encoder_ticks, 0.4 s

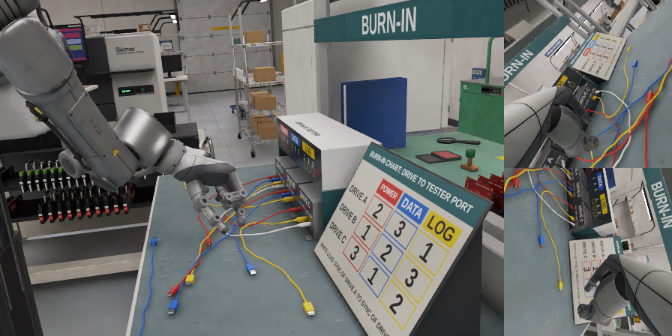R joints 73 86 -125 131 -17 -52 74, 510 -374 207, 35 -46 -82, 80 60 0, 15, tips 15 29 134, 17 72 136, 7 47 80, -11 43 71. L joints -3 24 -42 125 -13 -53 13, 493 113 120, 44 6 -90, -74 59 -32, 15, tips 15 -29 134, 16 -72 136, 7 -47 80, -11 -43 71. Torso joints 907. Base. Camera 458 -1121 523, 13 95 -28, 99 -15 -7
2875,3026,625,3543,1860,1462,2895,15,15,29,134,17,72,136,7,47,80,-11,43,71,2013,2322,1566,3465,1896,1441,2197,15,15,-29,134,16,-72,136,7,-47,80,-11,-43,71,907,0,0,2048

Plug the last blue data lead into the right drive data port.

2875,3026,625,3545,1860,1459,2894,14,15,29,135,17,72,136,7,47,81,-11,43,71,2041,2172,1481,3427,1715,1176,2283,14,15,-29,134,16,-72,136,7,-47,80,-11,-43,71,907,0,0,2048
